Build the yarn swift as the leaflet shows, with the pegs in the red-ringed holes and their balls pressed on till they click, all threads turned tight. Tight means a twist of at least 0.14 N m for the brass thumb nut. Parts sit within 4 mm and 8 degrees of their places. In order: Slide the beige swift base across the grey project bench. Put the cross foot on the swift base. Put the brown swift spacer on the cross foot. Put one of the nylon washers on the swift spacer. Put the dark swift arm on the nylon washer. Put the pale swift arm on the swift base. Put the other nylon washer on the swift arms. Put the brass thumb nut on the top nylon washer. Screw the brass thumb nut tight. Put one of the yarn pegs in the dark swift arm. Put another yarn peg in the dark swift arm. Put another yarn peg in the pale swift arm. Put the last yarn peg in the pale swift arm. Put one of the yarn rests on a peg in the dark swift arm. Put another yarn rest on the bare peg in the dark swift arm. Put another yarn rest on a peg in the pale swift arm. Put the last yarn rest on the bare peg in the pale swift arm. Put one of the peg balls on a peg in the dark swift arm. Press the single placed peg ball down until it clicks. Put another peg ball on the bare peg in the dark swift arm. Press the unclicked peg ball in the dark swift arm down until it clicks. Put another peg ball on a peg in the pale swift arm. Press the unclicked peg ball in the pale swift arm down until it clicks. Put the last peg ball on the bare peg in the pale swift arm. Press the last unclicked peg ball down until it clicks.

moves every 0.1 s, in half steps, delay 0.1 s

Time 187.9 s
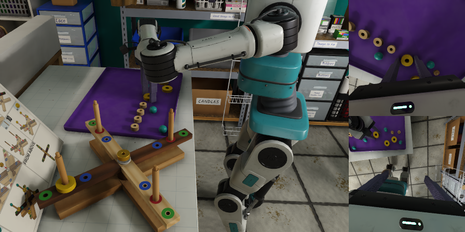C535 R542558529500600500529500596128e578506593 L481640479500600500447500585052e495570405

L500500500500502500460
L500500500500500500460
hold
L500500500500500500490
L500500500500500500490
L500498500500500500490
L500486500
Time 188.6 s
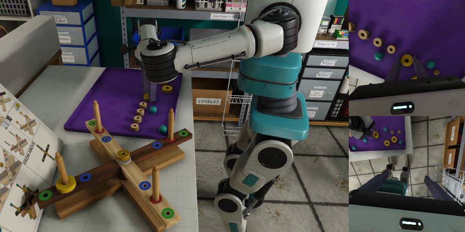C535 R542558529500600500529500596128e578506593 L481640479500600500448500585041e495570405

L501472494500498500500
L509456475500494500500
L514444456500488500500
L522440437500484500500
L526442425498482499500
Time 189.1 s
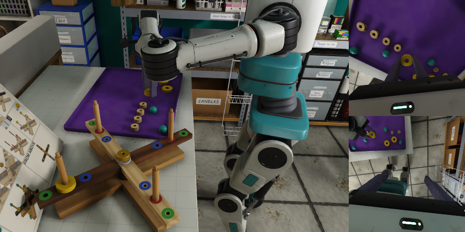C535 R542558529500600500529500596128e578506593 L483629472499600500443499582041e497564396

L527442419499480497500
L530444418499480497500
L530448414498480499500
L530450414498478499500
L530450414499478497500e559472427
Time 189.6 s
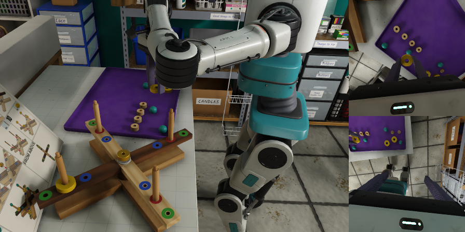C535 R542558529500600500529500596128e578506593 L491614450499600500428499570041e509558375

L530450414499480497500
L530452414498480499500
L530452414498478499500
L530452414499478497500
L531454412499478497500
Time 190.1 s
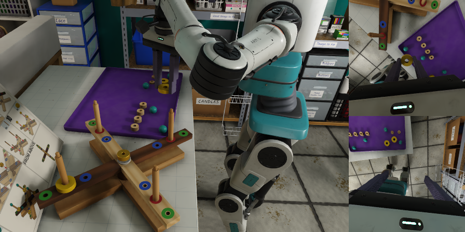C535 R542558529500600500529500596128e578505593 L499600426499600500416499554041e529553357

L531460412498478499500
L530464414498480499500
L525478427498482499500
L517492446498486499500
L510510469
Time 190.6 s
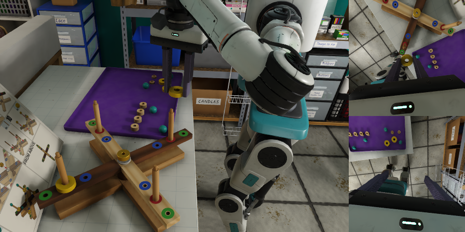C535 R542558529500600500529500596128e578505593 L507592404500600500407500537041e550553349

L504520488500498500500
L499516497
hold
hold
hold
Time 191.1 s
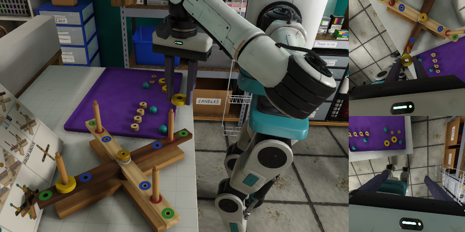C535 R542558529500600500529500596128e578505593 L507594402500600500406500535041e553553348

L487502491
L476504481
L476508481
L482510486
L490514493
